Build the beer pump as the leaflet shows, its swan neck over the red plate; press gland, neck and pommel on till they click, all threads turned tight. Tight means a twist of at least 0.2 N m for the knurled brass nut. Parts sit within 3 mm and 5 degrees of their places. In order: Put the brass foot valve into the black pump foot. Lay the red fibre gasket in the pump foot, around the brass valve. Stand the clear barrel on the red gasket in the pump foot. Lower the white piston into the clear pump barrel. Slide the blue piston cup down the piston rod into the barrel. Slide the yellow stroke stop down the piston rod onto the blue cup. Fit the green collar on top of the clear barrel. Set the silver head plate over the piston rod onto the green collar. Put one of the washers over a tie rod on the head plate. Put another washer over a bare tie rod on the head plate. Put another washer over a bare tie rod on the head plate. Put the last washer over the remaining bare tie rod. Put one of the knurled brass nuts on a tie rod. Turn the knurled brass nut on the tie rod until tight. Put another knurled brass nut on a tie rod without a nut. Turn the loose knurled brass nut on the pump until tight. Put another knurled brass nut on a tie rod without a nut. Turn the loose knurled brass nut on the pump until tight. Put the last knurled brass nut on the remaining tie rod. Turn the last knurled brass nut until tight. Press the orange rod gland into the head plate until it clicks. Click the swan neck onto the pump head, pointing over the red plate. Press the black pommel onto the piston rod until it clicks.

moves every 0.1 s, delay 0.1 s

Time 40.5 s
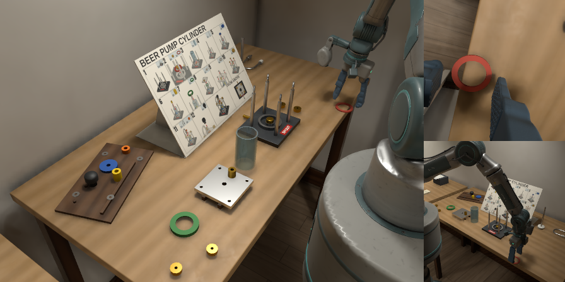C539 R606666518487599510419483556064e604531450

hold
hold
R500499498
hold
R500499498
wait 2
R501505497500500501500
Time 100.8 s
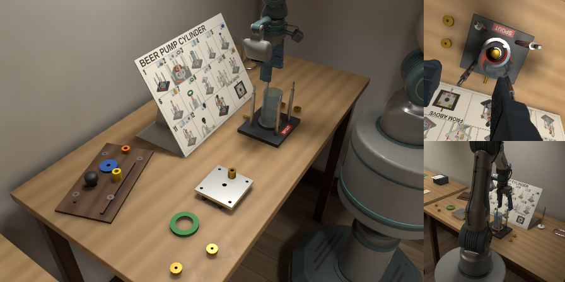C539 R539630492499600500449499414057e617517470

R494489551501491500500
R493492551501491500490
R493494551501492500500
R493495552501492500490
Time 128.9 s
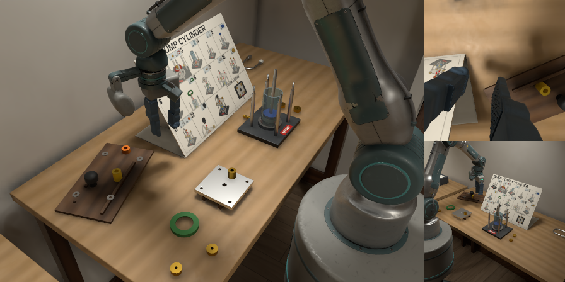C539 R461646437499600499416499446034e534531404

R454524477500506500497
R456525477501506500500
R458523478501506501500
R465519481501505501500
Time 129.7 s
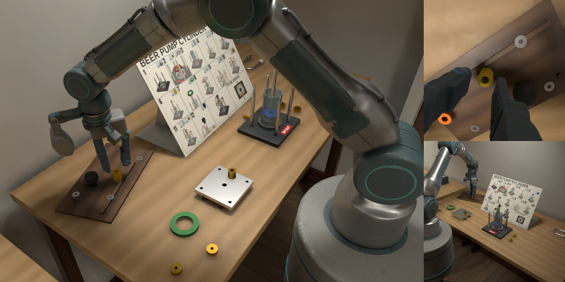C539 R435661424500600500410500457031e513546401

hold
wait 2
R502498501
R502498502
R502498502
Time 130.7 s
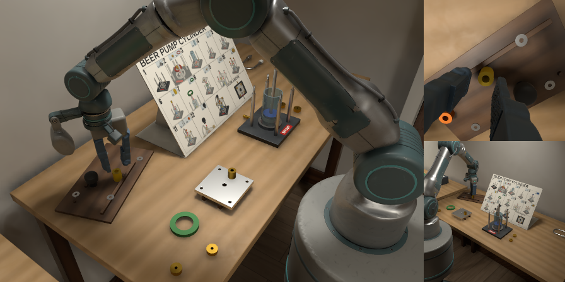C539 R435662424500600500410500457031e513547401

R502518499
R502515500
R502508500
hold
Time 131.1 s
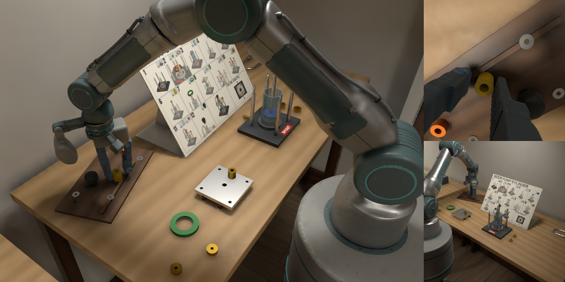C539 R435668424500600500410500457031e511549402

R501499500
R501499500500500500486
hold
hold
hold
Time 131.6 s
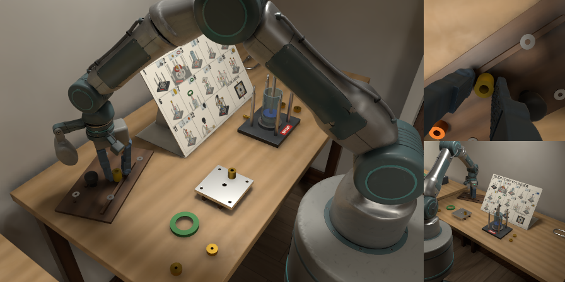C539 R435668424500600500410500457022e510549402

R501498500500500500493
hold
R502498500500500500504
R502499500
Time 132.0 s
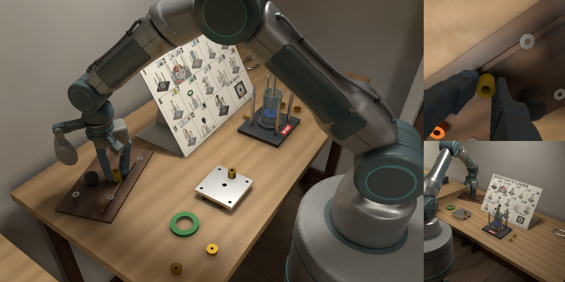C539 R435668424500600500410500457021e510549402

hold
hold
hold
R505488502500499501500
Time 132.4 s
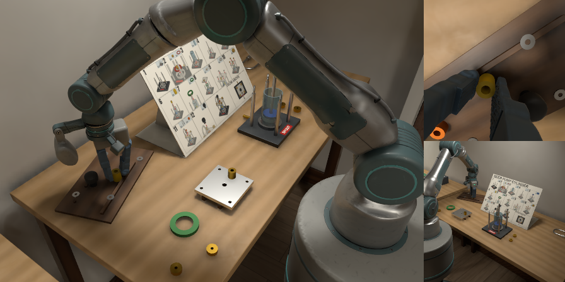C539 R435668424500600500410500457022e510549402

R512477506500498501500
R524470513500497500500
R535471518500496499500
R541472522499495499500
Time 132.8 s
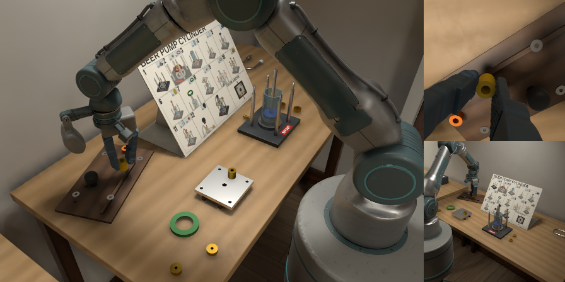C539 R444658429500600500412500453022e519541403

R543473523500494500500
R543473524500494500500
R543473523500494499500
R544475524500494499500
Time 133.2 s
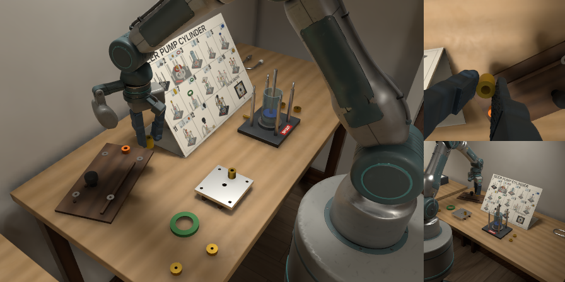C539 R461647439499600500416499446022e534531404

R545477524500494499500
R545477524500494499500
R545478524501493499500
R545479525501493499500
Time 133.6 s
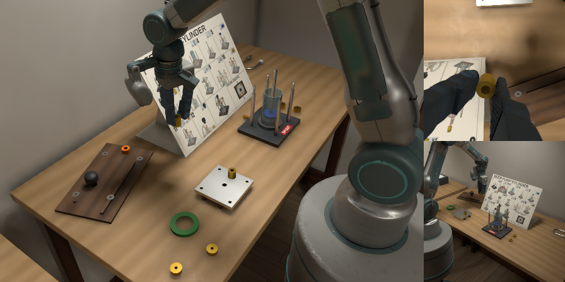C539 R480638449499600500422499438022e548524404

R545479525500494499500
R545479525500494499500
R545479525500494499500
R546479524501494499500
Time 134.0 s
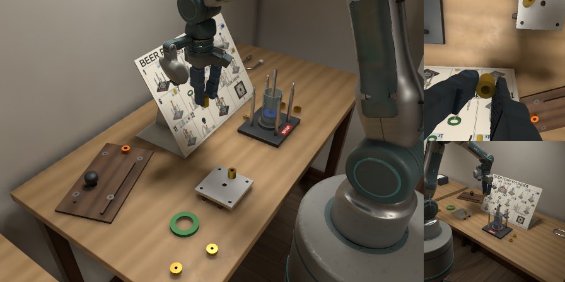C539 R498630459499600499428499431022e559520403

R545479525501494499500
R545480525500493499500
R545480525500493499500
R545480525500494499500
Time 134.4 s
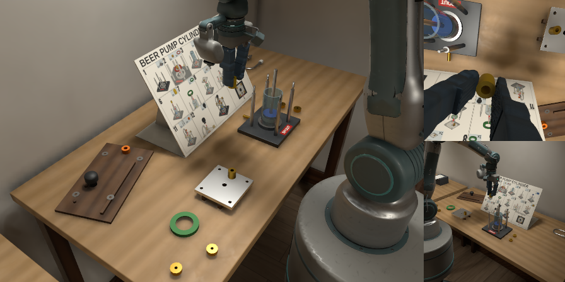C539 R517622470499600499434499424022e569517401

R545479524501494499500
R544480524501494499500
R543483523501494499500
R535491519500495499500
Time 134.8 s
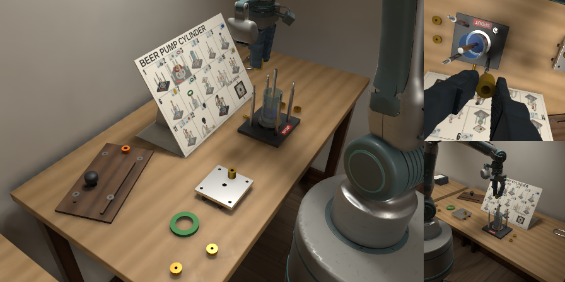C539 R535615480499600500441499419022e574516400

R526497514500497499500
R514500508
R505500502501499500500
R500499499
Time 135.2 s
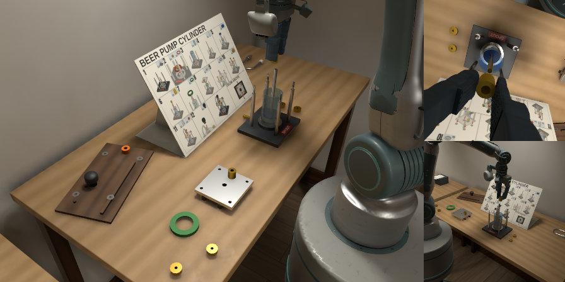C539 R542614484500600500444500417022e576517402

hold
hold
hold
R499499498
hold
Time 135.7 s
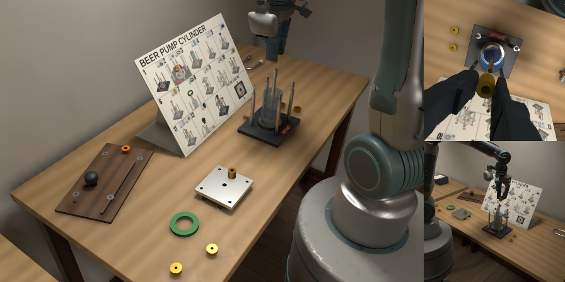C539 R542614484500600500444500417022e576517402

hold
R500499498
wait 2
R501500498
R502501498
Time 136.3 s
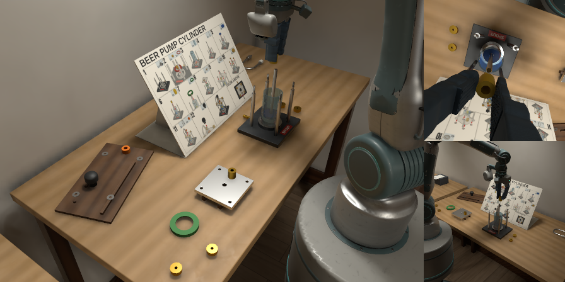C539 R542615484500600500444500417022e576517401

R503503498
R503503497499500500500
R503503497
R502503497
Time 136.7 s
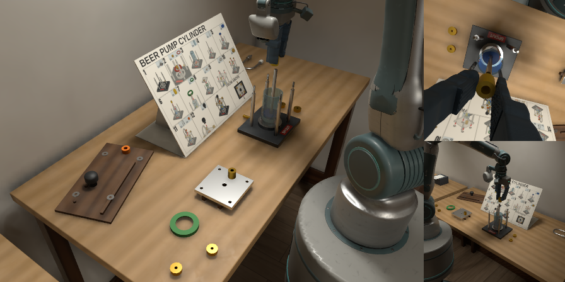C539 R543616483500600499444499417022e576517402

R502503497500501501500
R503503497
R503504497
R501504498
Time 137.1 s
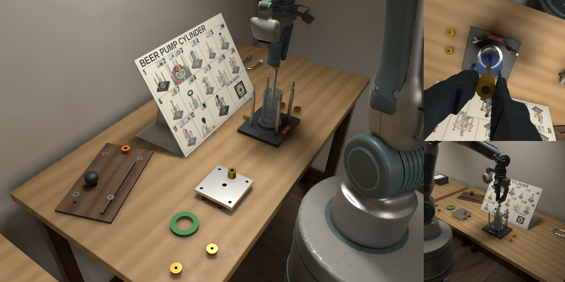C539 R544618483499600499443498418022e576517402

R500504499
R500504499
R500503498
hold
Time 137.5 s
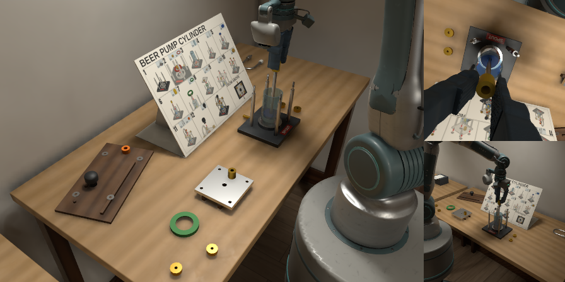C539 R544620483499600499444498418022e576517402

hold
hold
R500508499
R501518499
R500526499
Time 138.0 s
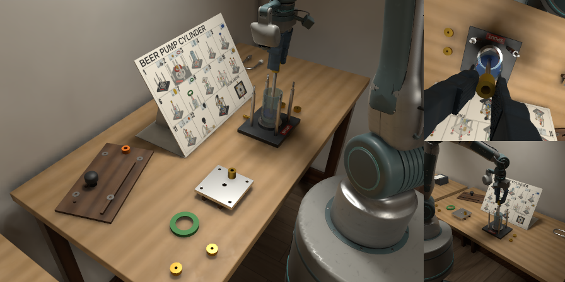C539 R544623482499600499444498417022e575517404

R500528499500500500500
R500529498
R500526498
R500520498
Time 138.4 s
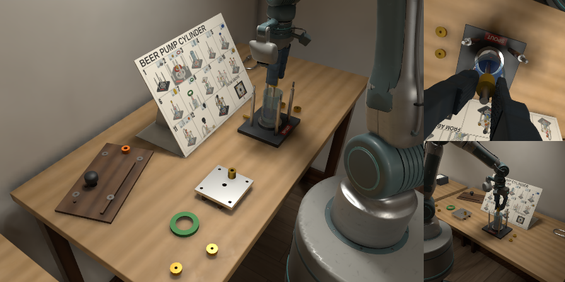C539 R544635482499600498444498418022e573519410

R500512498501500500510
R501505498
R500500499500500500500
R500499499
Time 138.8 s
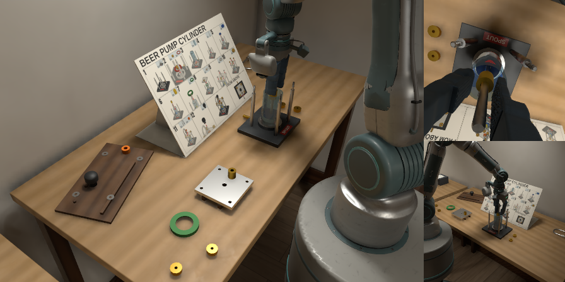C539 R544640482499600499444499417032e572520411

hold
hold
R500498498
hold
hold
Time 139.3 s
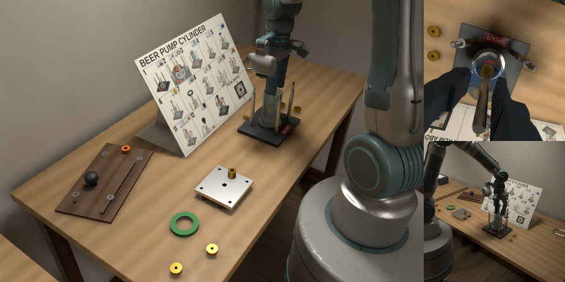C539 R544640482499600499444498417032e572520411

hold
R500487499
R500474499
R500460499
R500454498
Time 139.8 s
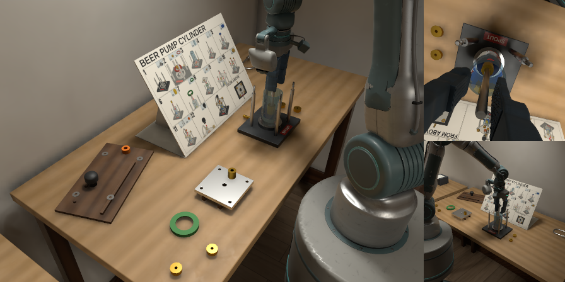C539 R544635482499600499444498417032e573519409

R497457494
R493467489
R486482478499499500500
R480494467499499501503
